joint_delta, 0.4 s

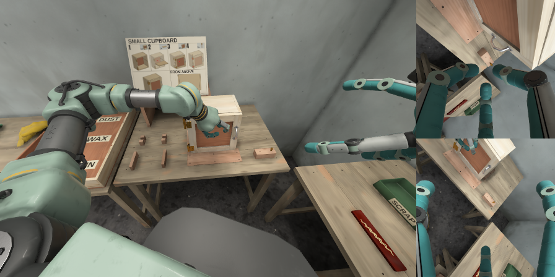R joints 91 48 -32 143 -124 121 -85, 374 -150 482, 58 46 -67, 70 -70 12, 142, tips 0 -82 147, 71 41 147, -71 41 147. L joints 90 47 -91 120 85 -71 -58, 544 125 257, 49 -35 -80, 83 46 31, 24, tips 0 20 146, 18 -9 147, -18 -10 146. Torso joints 406. Base. Head 19 45. Camera 104 26 662, 66 23 -71, 32 -95 0

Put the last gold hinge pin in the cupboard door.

R500500501501501500500500 L470306485370435471614499t500500500i500500500m501500500 B500500500
